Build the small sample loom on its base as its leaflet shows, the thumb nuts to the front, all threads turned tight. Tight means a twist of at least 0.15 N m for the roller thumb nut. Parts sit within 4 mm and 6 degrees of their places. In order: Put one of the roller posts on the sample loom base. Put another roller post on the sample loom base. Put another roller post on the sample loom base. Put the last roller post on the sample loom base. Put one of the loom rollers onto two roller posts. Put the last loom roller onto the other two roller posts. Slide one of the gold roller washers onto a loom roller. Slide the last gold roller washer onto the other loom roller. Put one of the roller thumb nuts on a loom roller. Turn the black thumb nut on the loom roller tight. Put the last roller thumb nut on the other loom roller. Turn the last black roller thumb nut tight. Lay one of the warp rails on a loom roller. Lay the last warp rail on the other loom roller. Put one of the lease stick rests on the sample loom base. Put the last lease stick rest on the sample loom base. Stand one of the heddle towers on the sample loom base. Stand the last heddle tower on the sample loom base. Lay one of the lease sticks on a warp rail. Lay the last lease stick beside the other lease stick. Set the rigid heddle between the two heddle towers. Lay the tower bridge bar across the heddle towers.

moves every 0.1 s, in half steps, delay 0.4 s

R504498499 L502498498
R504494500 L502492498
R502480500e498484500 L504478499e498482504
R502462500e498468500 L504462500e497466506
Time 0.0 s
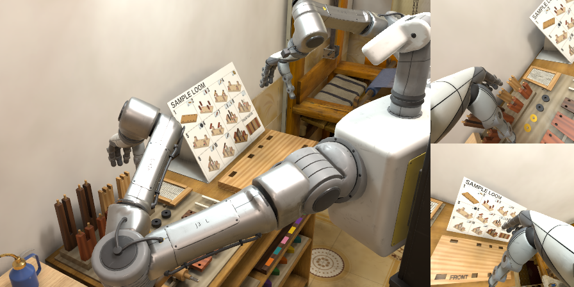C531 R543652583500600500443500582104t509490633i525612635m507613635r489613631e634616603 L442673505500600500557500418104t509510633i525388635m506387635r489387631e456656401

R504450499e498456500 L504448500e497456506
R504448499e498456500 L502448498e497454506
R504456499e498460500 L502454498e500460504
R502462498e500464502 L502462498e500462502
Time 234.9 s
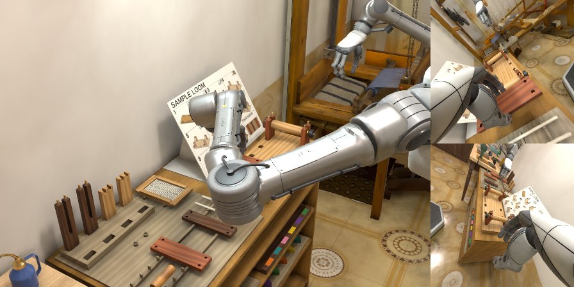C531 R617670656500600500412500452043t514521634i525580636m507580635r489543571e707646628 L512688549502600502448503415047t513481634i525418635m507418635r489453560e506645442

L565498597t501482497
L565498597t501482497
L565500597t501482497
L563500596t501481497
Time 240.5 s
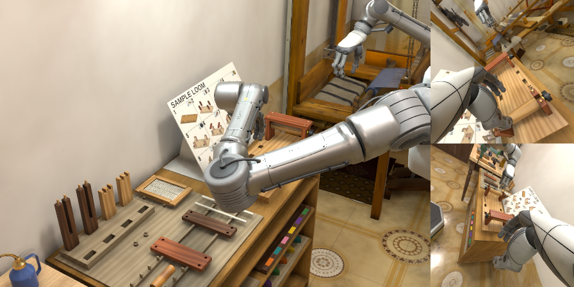C531 R617670656500600500412500452043t514521634i525580636m507580635r489543571e708646628 L521690563500600503448503415058t513486634i526412635m507412635r489457571e505651455

L441502404496500500500
L441502404
L441502404
L441502404
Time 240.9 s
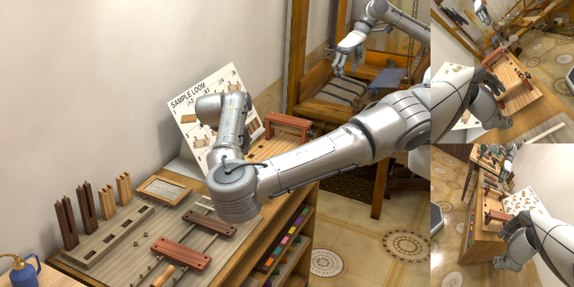C531 R617670656500600500412500452043t514521634i525580636m507580635r489543571e708646628 L508691543500600503448502415058t513486634i526412635m507412635r489457571e507642436

L441502404
L441504404
L441508404
L443514406496500501500
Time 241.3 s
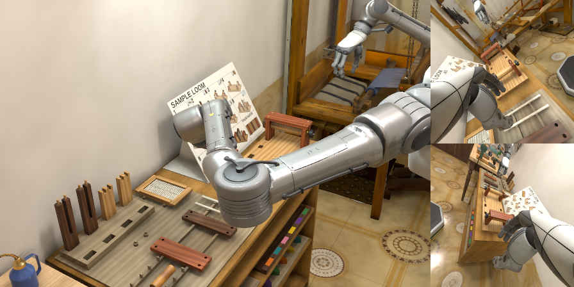C531 R617670656500600500412500452043t514521634i525580636m507580635r489543571e708646628 L496691523500600502448502415058t513486634i526412635m507412635r489457571e512632422

L447528409e510498485
L450546415e510514487
L455566426e504534497
L463578437
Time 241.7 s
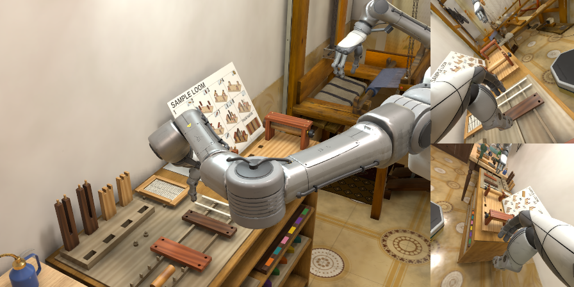C531 R617670656500600500412500452043t514521634i525580636m507580635r489543571e707646628 L483693504500600501448501415058t513486634i526412635m507412635r489457571e516626413

L474570452
L484556468
L492532483
hold
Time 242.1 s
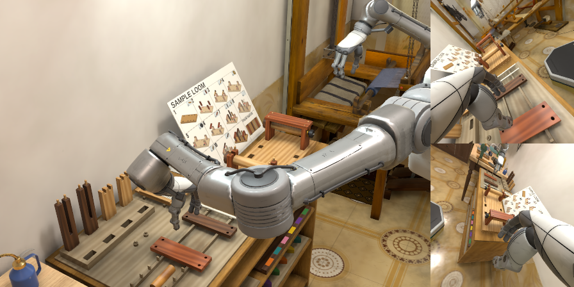C531 R617670656500600500412500452043t514521634i525580636m507580635r489543571e707647628 L473706488500600501448501415058t513486634i526412635m507412635r489457571e518631411

hold
hold
hold
hold
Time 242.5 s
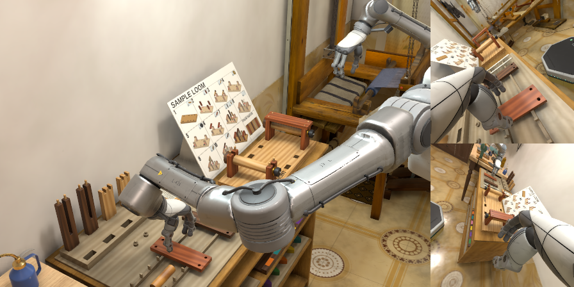C531 R617670656500600500412500452043t514521634i525580636m507580635r489543571e707647628 L470714484500600500447500415058t513486634i526412635m507412635r489457571e518637412

L502514496t500498500i500501500m500501500
L502530496t500493499i500504500m500504499r500500499
L502538498t500498500i500501500m500501500r500499500
L502534498
L504530499i500499500m500499500r500500501
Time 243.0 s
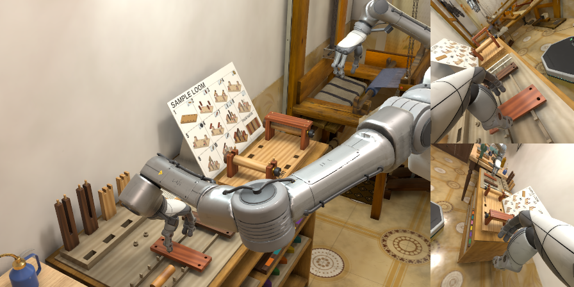C531 R617670656500600500412500452043t514521634i525580636m507580635r489543571e707647628 L471714484500600500448500415058t513486634i526412635m507412635r489457571e518638412

L504522500
L504510500t500501500
hold
hold
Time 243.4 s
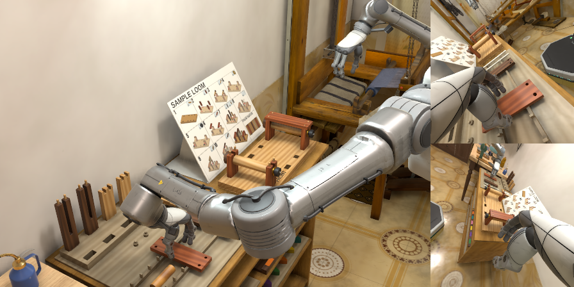C531 R617670656500600500412500452043t514521634i525580636m507580635r489543571e707647628 L471722483500600500448500415054t513484634i526414635m507414635r489456571e519644413

hold
hold
hold
L502496500
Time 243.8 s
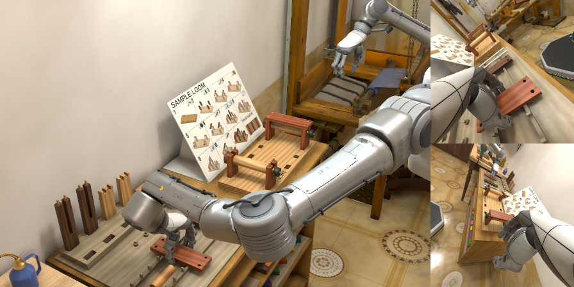C531 R617670656500600500412500452043t514521634i525580636m507580635r489543571e707647628 L471724483500600500448500415055t513485634i526414635m507414635r489457572e519645414

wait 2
L502496498
hold
Lt500498499i500502500m500501500
L502498500500498500500t501495500i500505500m500505500
L502500500
Lt501496500i500505500m500505500
Li500501500m500501500r500500499
Lt501490498i499504499m500503499r500500497
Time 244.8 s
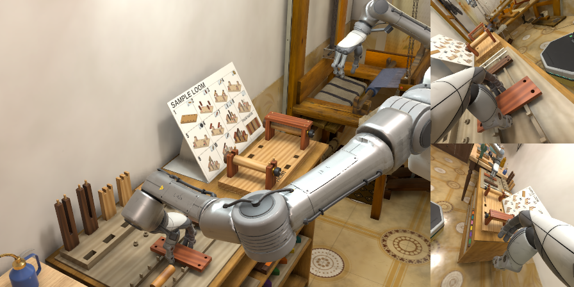C531 R617670656500600500412500452043t514521634i525580636m507580635r489543571e707647628 L471724483500600500448500415052t513483634i526415635m507415635r489457572e519645414

Lt501483497i499507499m500506498
Lt501482497i499508499m500507498r500500497
L502494500t501482497i499509499m499509498r500500497
L504478500t501483497r500500497
L504458500t501483497r500500497
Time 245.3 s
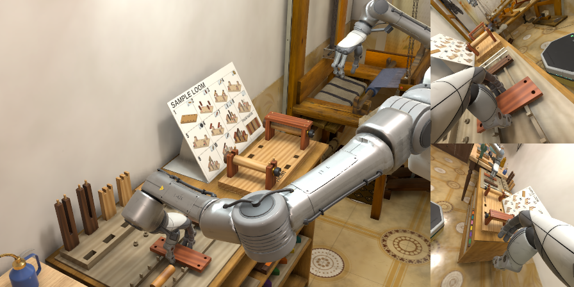C531 R617670656500600500412500452043t514521634i525580636m507580635r489543571e707647628 L471724483500600500448500414048t513481634i525417635m507417635r489457569e519645414

L507430505t501483497r500500497e493452493
L509410511t501483497r500499497e493434491
L514398518t501483497r500499497
L519398525t501483497i500509499r500499497
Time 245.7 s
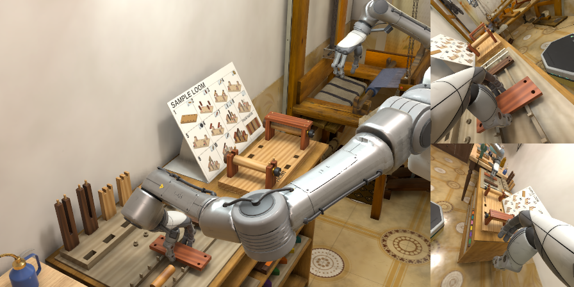C531 R616670656500600500412500452043t514521634i525580636m507580635r489543571e707647628 L471722483500600500448500414047t513481634i525417635m506417635r489457566e519644413

L531410542t501483497r500499498
L543432562t500483497
L553460579t500483497r500498499
L558482588t500482497
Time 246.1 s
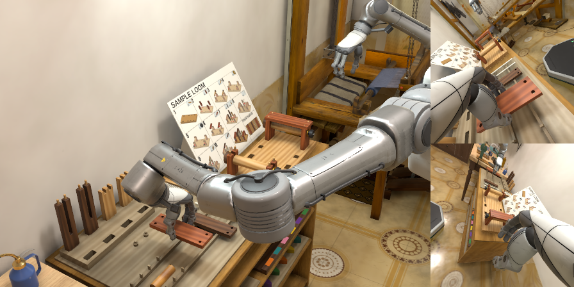C531 R617670656500600500412500452043t514521634i525580636m507580635r489543571e707647628 L473701487499600500448500414047t513481634i525417635m506417635r489455562e518627410

L561494592t500482497
L561494592t500482497e477530541
L561494592t500482497e476534545
L561494592t500482497
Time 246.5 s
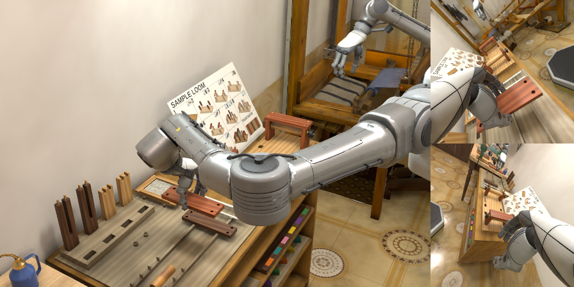C531 R617670656500600500412500452043t514521634i525580636m507580635r489543571e707646628 L483692503500600499448499414047t513481634i526418635m506417635r489454560e516623413

L563496592t500482497
L561496592502500500500t500482497
L561496592t500483497
L561494594t500483497
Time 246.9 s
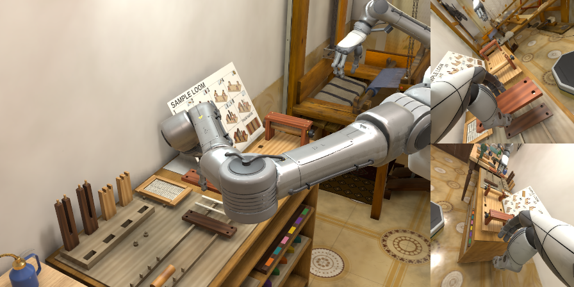C531 R617670656500600500412501452043t514521634i525580636m507580635r489543571e707646628 L495691522500600499448499414047t513481634i526418635m506417635r489453560e511630422

L561494592t500482497m500508499
L563496592t500482497
L561496592t500482497
L558498588t500483497m500508498
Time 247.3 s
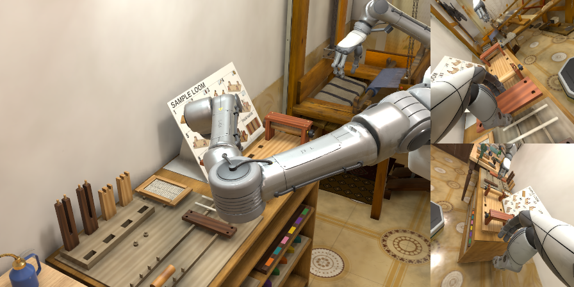C531 R617670656500600500412501452043t514521634i525580636m507580635r489543571e707646628 L508690542500600499448499414047t513481634i526418635m506417635r489453560e507640436

L544512566t500483497
L529524540t500483497
L514518516t500483497
L506506503t500483497
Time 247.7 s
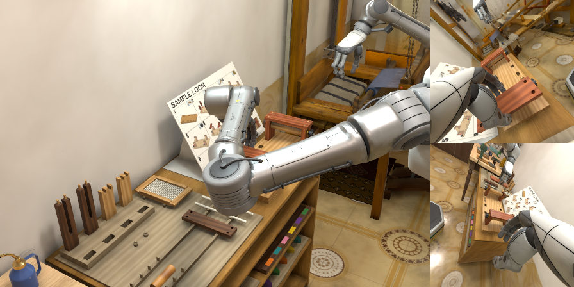C531 R617670656500600500412500452043t514521634i525580636m507580635r489543571e708646628 L520690561500600499448499414047t513480634i526417635m507417636r489453560e505649455

Lt500483497
Lt500483497
Lt500483497
Lt500483497
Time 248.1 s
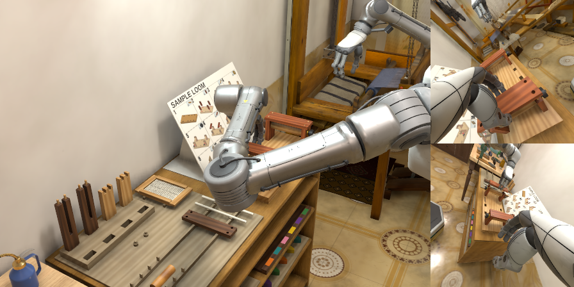C531 R617670656500600500412500452043t514521634i525580636m507580635r489543571e708646628 L524694567500600499448499414047t513481634i526418635m507417635r489453560e505653460

Lt500483497
L500500498t500483497
Lt499483497
Lt499483497
Lt499483497
Lt499483497
L500502498t499483497
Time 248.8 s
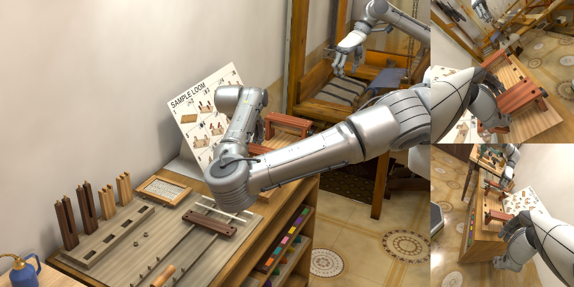C531 R617670656500600500412500452043t514521634i525580636m507580635r489543571e708646628 L523694567500600500448500414047t513481634i526418635m507417635r489453560e505653460

L502510498502500500500t499483497
L502514498t499483497
L502510500502500500500t499483497
L502508500t499483497
L502508498t499483497
L502510498t499483497
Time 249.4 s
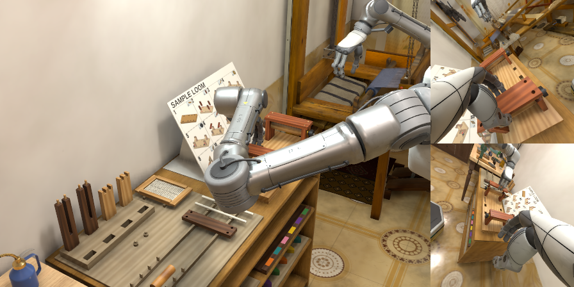C531 R617670656500600500412500452043t514521634i525580636m507580635r489543571e708646628 L523696567500600500448500414047t513481634i526418635m507417635r489453560e506655459

L502510498t499483497
L502512498t499483497
L500512498t499483497
L500508498t499483497
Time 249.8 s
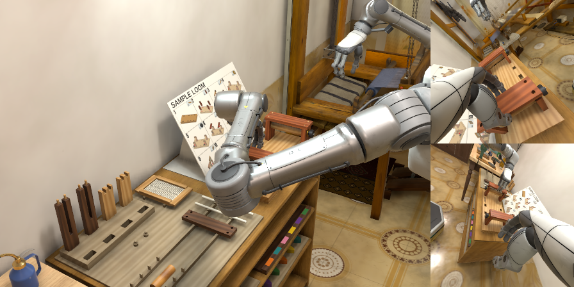C531 R617670656500600500412500452043t514521634i525580636m507580635r489543571e708646628 L523698567500600501448501414047t513481634i526418635m507417635r489453560e506656459

Lt499483497
Lt499483497
Lt499483497
Lt499483497
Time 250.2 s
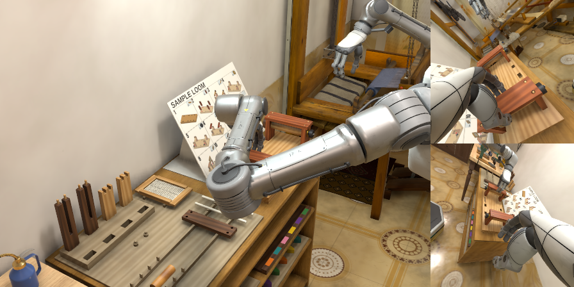C531 R617670656500600500412500452043t514521634i525580636m507580635r489543571e708646628 L523701567500600501448501414047t513481634i526418635m507417635r489453560e507657459

L502500498t500491499i499504500m500504499
Lt500499500i500501500m500501500
L502500498500500502500t500501500i500499500m500499500
hold
L500488498t500501500i500499500m500499500
L500464498i500499500m500499500
L502448498t499504500i500495500m500495500
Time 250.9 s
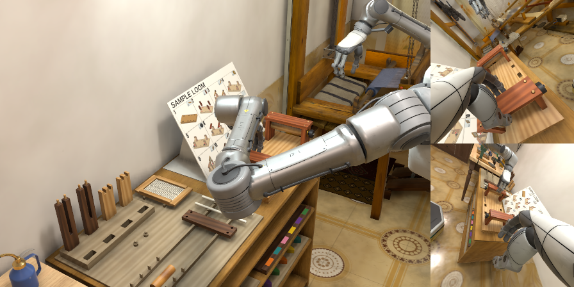C531 R617670656500600500412500452043t514521634i525580636m507580635r489543571e708646628 L524701567499600501448500414050t513482634i526417636m507416635r489453560e507657459

L502446498500500498500i500496500m500496500r500501502
L500458500r500502505
L500478500t500501500r500501506
L502494498r500501506
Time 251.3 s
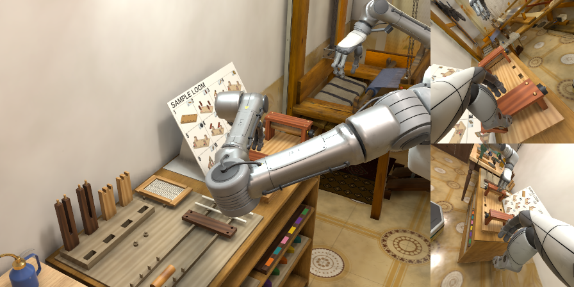C531 R617670656500600500412500452043t514521634i525580636m507580635r489543571e708646628 L524695567499600501448500414053t513484634i526415636m507414635r489453560e506654459

Lr500501506
hold
L489498495500494500500t501496500i500504500m500504500r500501503
L467496488502484500500t501493500i500507500m500507500
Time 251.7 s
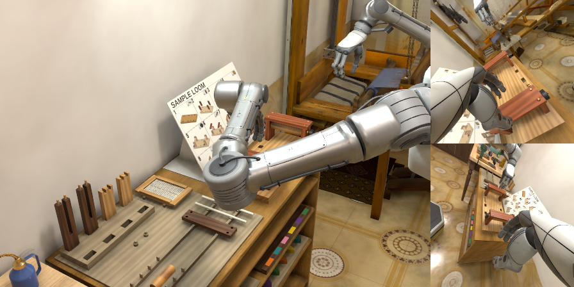C531 R617670656500600500412500452043t514521634i525580636m507580635r489543571e708646628 L524690567500600501448501414059t512486634i526412636m507412635r489455566e505652460

L446496481502474500500t502490500i500510500m500510500
L430496477504468502500t502489500i500511500m500511500
L423496474504464502500t502490500i500511500m500511500
L419496474504462502500t501495500i500506500m500505500
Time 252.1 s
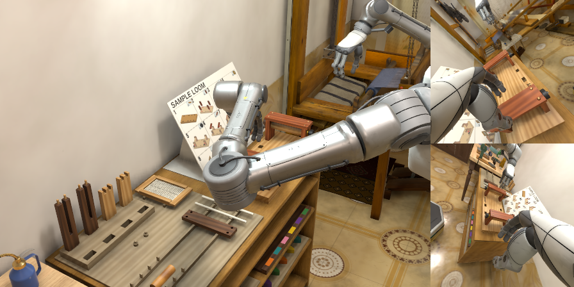C531 R617670656500600500412500452043t514521634i525580636m507580635r489543571e708646628 L522690566500600501451501413055t513485634i526414636m507413635r489456571e505651459

L419496474504460500500t500497500i500504500m500504500
L419494474504460500500t500501500
L419496474504462502500t500495499i499504499m499504499r500500499
L419496474504462502500t500499500i500501500m500501500r500500501
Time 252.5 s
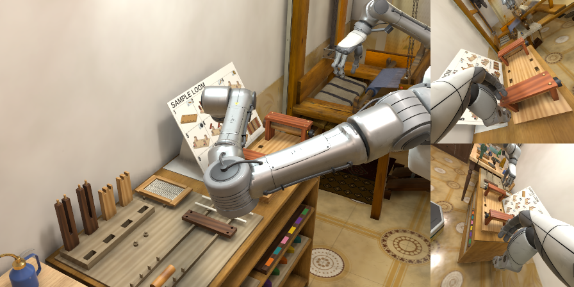C531 R617670656500600500412500452043t514521634i525580636m507580635r489543571e708646628 L504689561499600503477503403028t515472634i526428636m507427636r489456571e505649449

L421496474504462502500t500497500i500501500m500502500r500500501
L421494474502462502500t500500501i500499500m500499500r500500501
L420494476502462502500
L418494476504460502500i500499500
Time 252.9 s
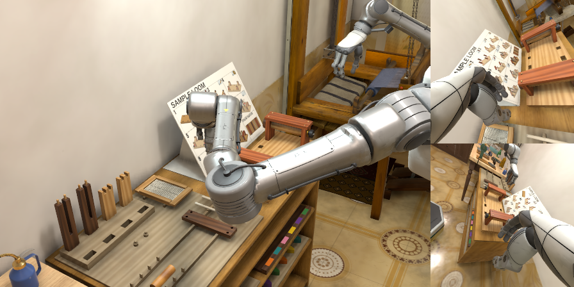C531 R617670656500600500412500452043t514521634i525580636m507580635r489543571e708646628 L486688556498600505505506400023t515469634i525431635m507430635r489456571e507647442

L421496474504460502500
L421496474504462502500
L420494476504462502500
L420494476502462502500
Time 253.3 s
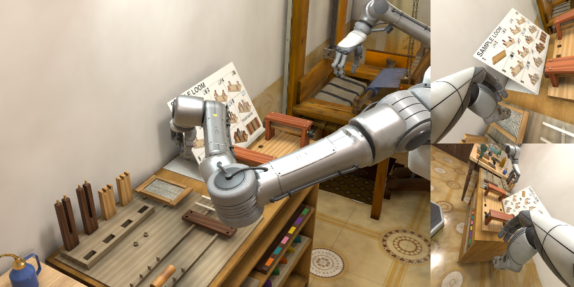C531 R617670656500600500412500452043t514521634i525580636m507580635r489543571e708646628 L469688551496600506533507406024t515469635i526430635m507429635r489456572e507648440

L420494476502460502500
L420494476503460504500
L420496476503462504500
L420496476502462502500
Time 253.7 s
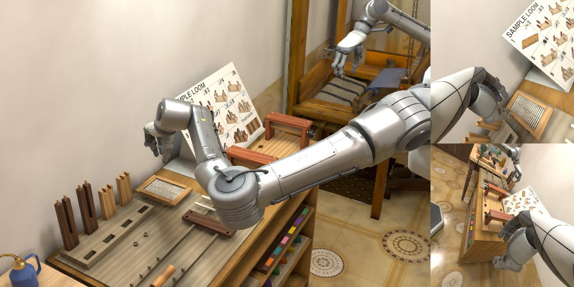C531 R617670656500600500412500452043t514521634i525580636m507580635r489543571e708646628 L451687546494600507558510419024t515469635i526429635m507429635r489456572e507649442

L432510481502466502500
L453536490502476502500
L474558495500488504500
L490566501
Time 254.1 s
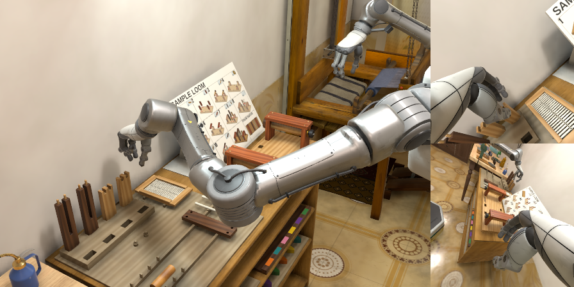C531 R617670656500600500412500452043t514521634i525580636m507580635r489543571e708646628 L433686540491599507578511439024t515469635i526429635m507429635r489456572e507651447

L498562502
L502548500
L504530500
L504512499
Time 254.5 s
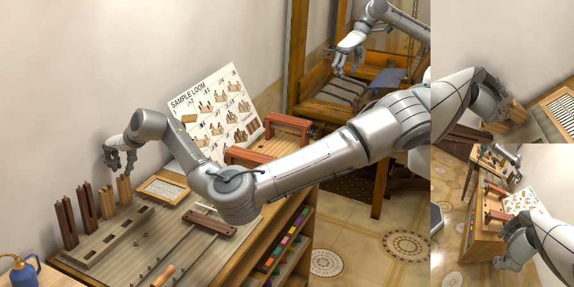C531 R617670656500600500412500452043t514521634i525580636m507580635r489543571e708646628 L426697539489599507584512448024t515469635i526429635m507429635r489456572e508657453

hold
hold
hold
hold
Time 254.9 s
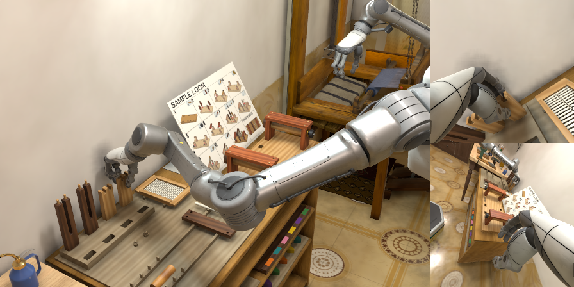C531 R617670656500600500412500452043t514521634i525580636m507580635r489543571e708646628 L426705539489599506584513448024t515469635i526429635m507429635r489456572e509661454

hold
L504496500
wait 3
L502496500500498498500t501495499i500504500m500503500
L504494499t501493500i500505500m500504500
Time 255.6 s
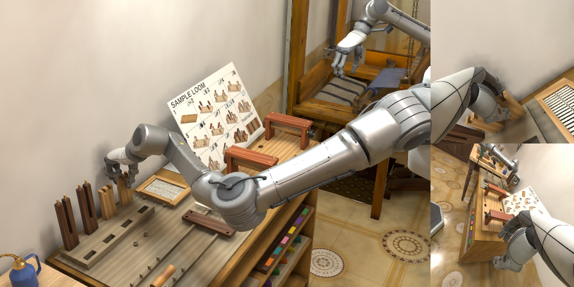C531 R617670656500600500412500452043t514521634i525580636m507580635r489543571e708646628 L426705539489599506584513448024t515469635i526429635m507429635r489456572e509661454

L504494499i500505500m500504500
Lt501496500i500505500m500505500
Lt500500499i500501500m500505500
Lt500498499i500502499m501500500
Lt501490498i499504499m500501499r500500499
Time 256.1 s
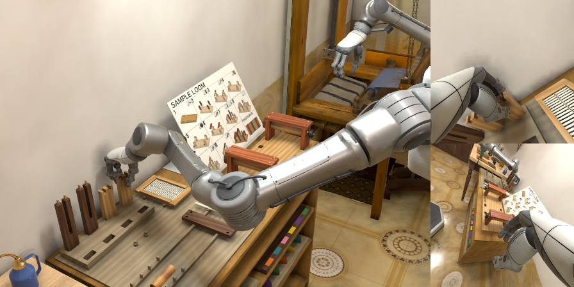C531 R617670656500600500412500452043t514521634i525580636m507580635r489543571e708646628 L426704539490599506585512449015t516464635i526433636m507433635r489456572e509661454

L502494500t502483495i499506498m500503497r500500497
L502480500t502480493i498508497m499508496
L502460500t502483494i498509497r500500497
L508440501t501484495i498510497m499509497r500500497
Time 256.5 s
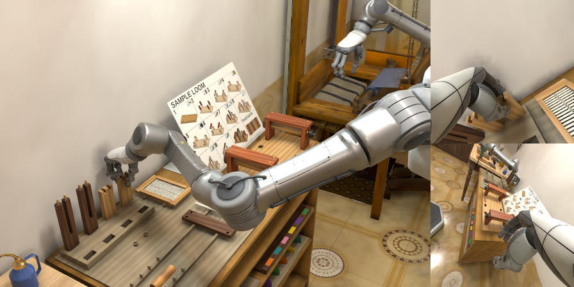C531 R617670656500600500412500452043t514521634i525580636m507580635r489543571e708646628 L426704539490599506585512449014t516464634i526435635m507434635r489456572e509661454

L515426506t501484495r500500497
L527414513t501484495r500500497e486462498
L538406517t501483494m500507497r500500497
L564420520t501482494r500499497
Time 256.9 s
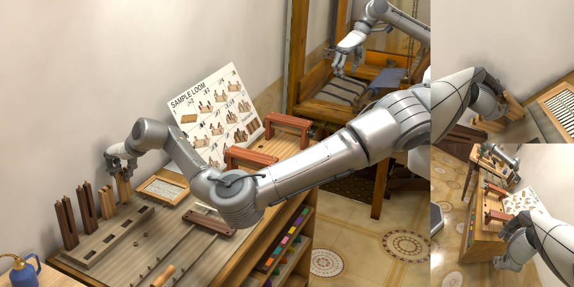C531 R617670656500600500412500452043t514521634i525580636m507580635r489543571e708646628 L426697539489599506585512449011t517461634i525434636m507434635r489456568e508658453

L588442523t501482494r500499497
L602464523498502498500t501482494r500499497
L606476523499502496500t501483494
L608482523499500496500t501483494r500499498
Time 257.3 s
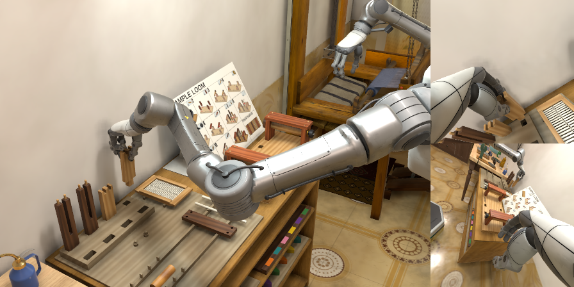C531 R617670656500600500412500452043t514521634i525580636m507580635r489543571e708646628 L435680543489599507585513449011t516462634i525435636m507435635r489456564e506651451

L610484524497500496500t501483494r499498499
L610484526497500496500t501483494
L607484531t501483494e496506534
L604486539499500496500t501483494
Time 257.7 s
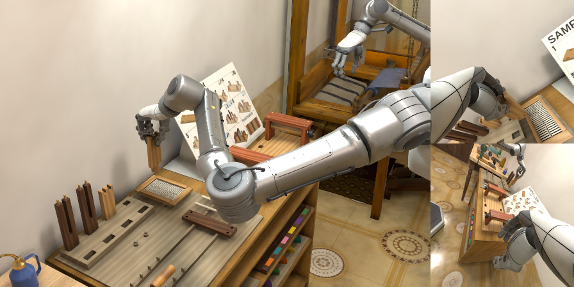C531 R617670656500600500412500452043t514521634i525580636m507580635r489543571e708646628 L453674547490599506585512448011t516462634i525435636m507435635r489455561e506652449

L603488545t501483494
L600490555t501483494
L595492562t501483494
L590494570t501483494
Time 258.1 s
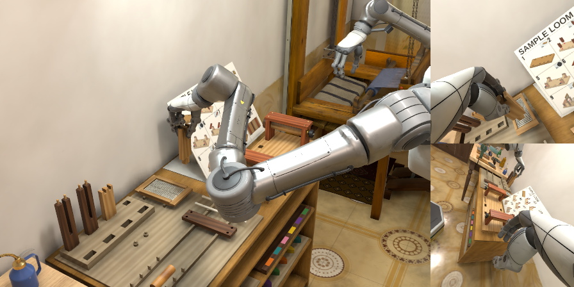C531 R617670656500600500412500452043t514521634i525580636m507580635r489543571e708646628 L478671554491599505585510449011t516462634i525435636m507435635r488453560e506654455

L586496573t501483494
L581496575t501483494e517508605
L579498578498502498500t501483494e521504603
L575502580t501483494e528506602
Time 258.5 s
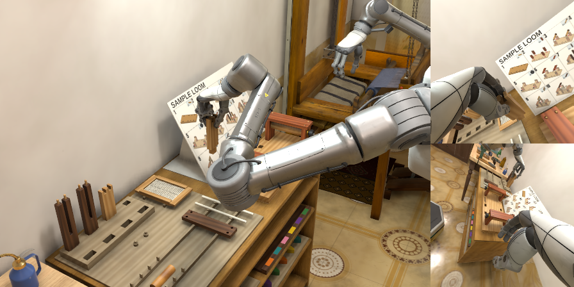C531 R617670656500600500412500452043t514521634i525580636m507580635r489543571e708646628 L498670567492600505585509449011t516462634i525435636m507435635r488453560e507659472

L572510582500500498500t501483494e534508597
L564522583t500483494e538510587
L556534582t500483494i499509497e541510578
L550546581t500483494e544514570
